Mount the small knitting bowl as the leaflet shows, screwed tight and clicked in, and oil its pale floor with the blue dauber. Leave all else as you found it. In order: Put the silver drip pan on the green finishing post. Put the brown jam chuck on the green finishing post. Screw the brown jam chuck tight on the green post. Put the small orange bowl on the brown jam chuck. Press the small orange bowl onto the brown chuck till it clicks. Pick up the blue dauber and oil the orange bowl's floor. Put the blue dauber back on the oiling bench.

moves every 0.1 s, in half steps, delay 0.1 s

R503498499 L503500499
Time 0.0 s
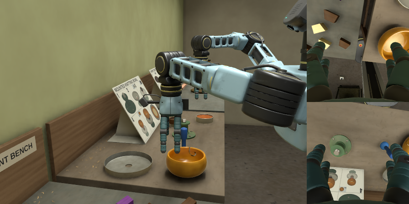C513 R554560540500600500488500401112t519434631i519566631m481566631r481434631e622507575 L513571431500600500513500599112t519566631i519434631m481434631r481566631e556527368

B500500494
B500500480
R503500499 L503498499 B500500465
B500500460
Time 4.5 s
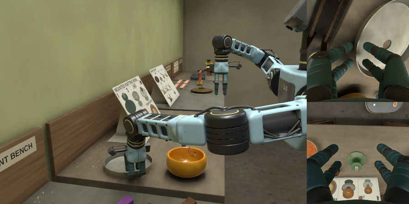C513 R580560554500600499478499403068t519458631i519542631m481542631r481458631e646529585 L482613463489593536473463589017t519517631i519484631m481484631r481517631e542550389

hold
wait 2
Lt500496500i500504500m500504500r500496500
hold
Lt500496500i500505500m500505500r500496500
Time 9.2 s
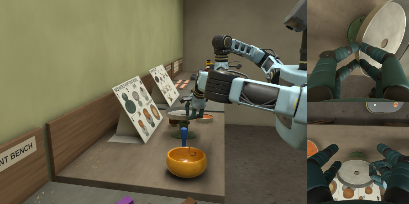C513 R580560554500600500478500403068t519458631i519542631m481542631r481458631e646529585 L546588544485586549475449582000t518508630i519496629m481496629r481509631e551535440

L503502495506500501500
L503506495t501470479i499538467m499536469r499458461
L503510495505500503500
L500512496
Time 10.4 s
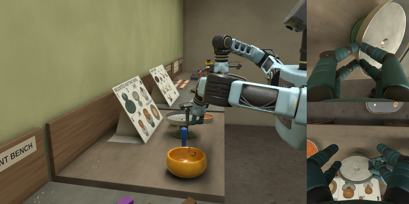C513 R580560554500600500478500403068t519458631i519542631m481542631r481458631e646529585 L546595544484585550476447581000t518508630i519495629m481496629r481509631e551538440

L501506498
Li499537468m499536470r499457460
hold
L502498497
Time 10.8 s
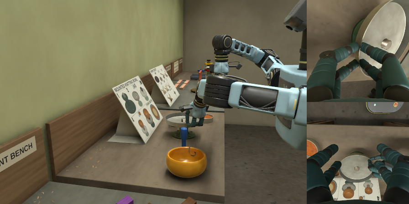C513 R580560554500600500478500403068t519458631i519542631m481542631r481458631e646529585 L546598544484585550476447581000t518508630i519495629m481496629r481508631e551539440

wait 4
L500496496
hold
hold
hold
R487498514500510500500 L502498497500502500500t501476485i499530478m499529479r499464472
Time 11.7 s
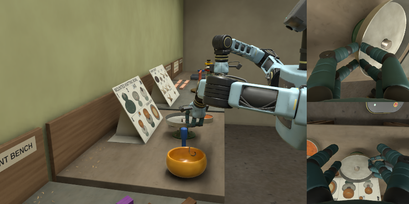C513 R580560554500600500478500403068t519458631i519542631m481542631r481458631e646529585 L545598544484585550476447581000t518508630i519495629m481496629r481508631e551539440

R468500530500520500500 Lt500491496i500512494m500511494r500486493
R445504554500528500500 Lt500501500i500499500m500499500r500501500
R426508571502530501500 L501496498502500501500t500503500i500497500m500497500r500503500
R414514584502532501500 L501476498t500505500i500495500m500495500r500504500
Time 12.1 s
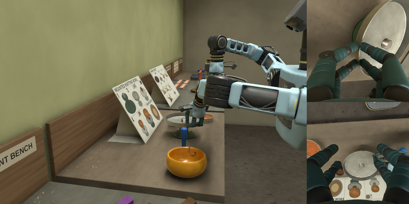C513 R574561560501600499468499405068t519458631i519542631m481542631r481458631e645525584 L546597543484585550476448582000t518510630i519494630m481495629r481511631e551539440

R405518591502532501500 L501454494t500509500i500488501m500487501r500508500
R402524596502532501500 L508430470t500509500i500486501m500486501r500508500
R401528595502532504500 L516418440t500505501i500491501m500491501r500505500
R402536593502532504500 L526426404i500497501
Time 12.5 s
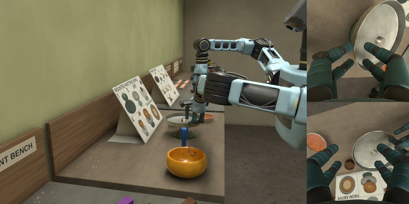C513 R559564575502600498451499413068t519458631i519542631m481542631r481458631e636515580 L546590542484585551476447581021t518519630i519482631m481483630r481518631e550536438

R404544590504532505500 L530440381
R409556588503532502500 L533458371t500499500e474456390
R413566586503532502500 L532472377
R420582578503532502500 L528482396
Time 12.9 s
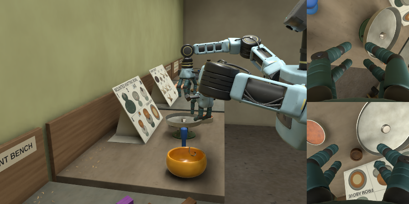C513 R542573592502600499435500424068t519458631i519542631m481542631r481458631e616512576 L551580521483584551476446581022t518519631i519481631m481481631r481519631e544526418

R427594569502532504500 L522490418
R444602553502532504500 L516494449
R461602540502532504500 L509498473
R477588524503532502500
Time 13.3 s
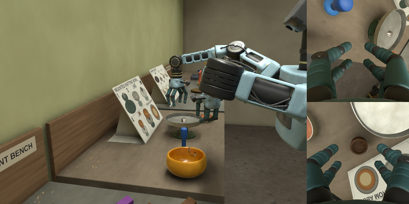C513 R532587601501600499424500435068t519458631i519542631m481542631r481458631e604519574 L553579511484584551476446581021t518519631i519481632m481481631r481519631e543524410

R488570512503530502500
R496544502503522502500
hold
hold
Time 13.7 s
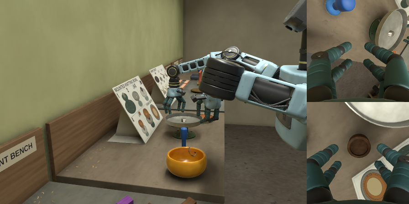C513 R530598603501600500415500448068t519458631i519542631m481542631r481458631e599525573 L553579511484585551476447581021t518519631i519481632m481481631r481519631e543524409

hold
hold
L507486481
L511470462
L518450434
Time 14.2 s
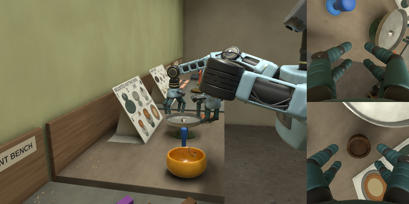C513 R530598604500600500414500449068t519458631i519542631m481542631r481458631e599525574 L553579511484585550476447582021t518519631i519481632m481481631r481519631e543524409

L523436414
L525424397
L529418392
L526420395
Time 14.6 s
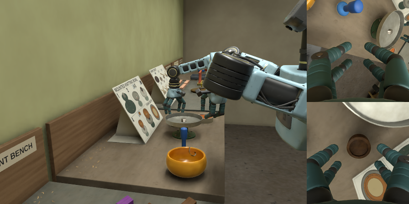C513 R530598603500600500414500449068t519458631i519542631m481542631r481458631e599525574 L556569499484584551476447581021t518519631i519481632m481481631r481519631e544520397

L526428404498500499500e533484408
L521442420e530488425
L517454438
L512472460
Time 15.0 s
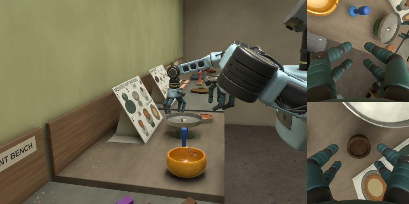C513 R530598603500600500414500449068t519458631i519542631m481542631r481458631e599525574 L560556482484584551476446581021t518519631i519481632m481481631r481519631e550517379

hold
hold
L502498497
hold
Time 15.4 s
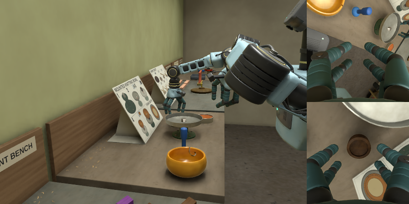C513 R530598603500600500414500449068t519458631i519542631m481542631r481458631e599525574 L561554478484585551476447581021t518519631i519481632m481481631r481519631e551517377

hold
R503496499
R502494504503504502500
R504492514507508504500
R505486524513514510500
R507480536518520513500
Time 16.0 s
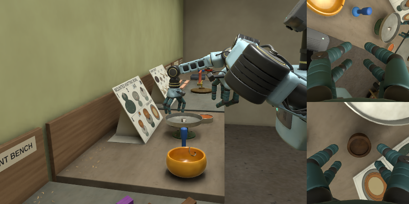C513 R530598605499600502413500451068t519458631i519542631m481542631r481458631e600524574 L561554478484585550476447581021t518519631i519481632m481481631r481519631e551517377

R507472543524526519500
R509468552527530525500
R510464554529534533500e551464511
R508460553527538541500e560464512
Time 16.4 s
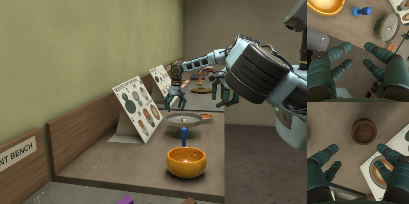C513 R531594613490598516407496464068t519458631i519542631m481542631r481458631e607520576 L561554478484585550476447581021t518519631i519481632m481481631r481519631e551517377

R506458545522538550500e569466513
R501454526513538561500e580470514
R493454500503532571500e589476515
R482450464487528582500
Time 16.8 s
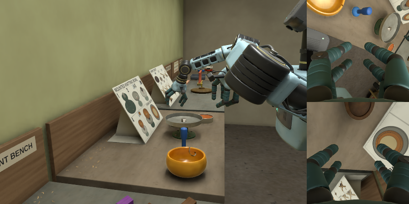C513 R531588620471591531405477480068t519458631i519542631m481542631r481458631e616515578 L561554478484585550476447581021t518519631i519481632m481481631r481519631e551517377

R471448423470518591500
R464440375451508596500e599514516
R460414363451488599500e597530517
R461372424488464600500e588552519
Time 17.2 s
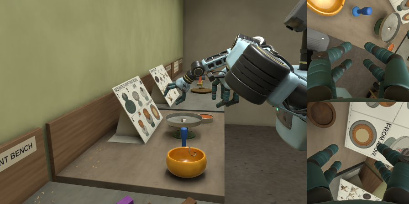C513 R525578608430568524430428500068t519458631i519542631m481542631r481458631e636515581 L561554478484585550476447581021t518519631i519481632m481481631r481519631e551517377

R472342504544450595500e576578524
R489340558592446588500e558594524
R504364560620448577500e535602523
R511406529629446564500e513608521
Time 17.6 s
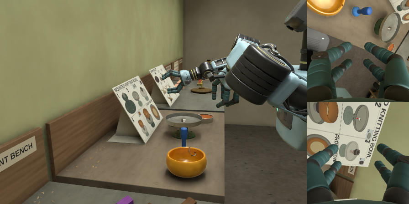C513 R520556606404526511472407477068t519458631i519542631m481542631r481458631e645523583 L561554478484585551476447581021t518519631i519481632m481481631r481519631e551517377

R508454486634444553500e491610520
R501502450635440539500
R494546423635436530500e450594510 Le500500500
R488584405632432519500e436580507
